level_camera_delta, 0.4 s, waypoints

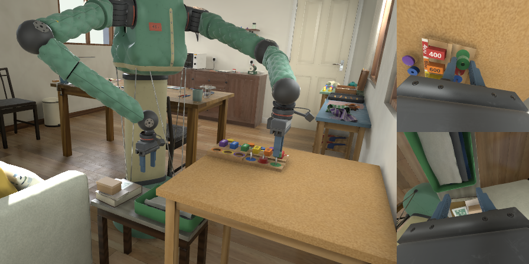R -195 511 1174, 0 100 0, -46 0 -89, 60. L 290 331 941, 0 100 0, -45 0 -89, 29. Base. Camera 1151, 1 28 96, 100 -5 0

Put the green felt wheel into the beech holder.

R500500500 L500503500500500500495 B500500500
